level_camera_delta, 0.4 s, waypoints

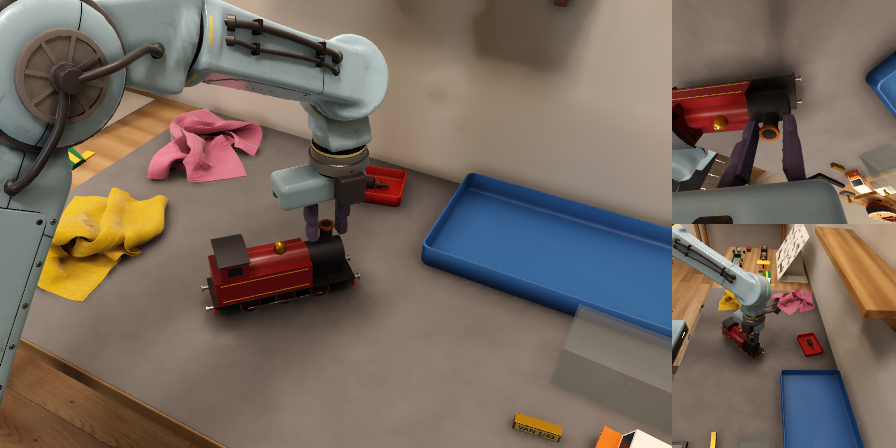R 10 462 590, 0 100 0, 91 0 41, 28. Base. Camera 563, 1 62 79, 100 -2 0

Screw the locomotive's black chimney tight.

R490500508500398500500 B500500500
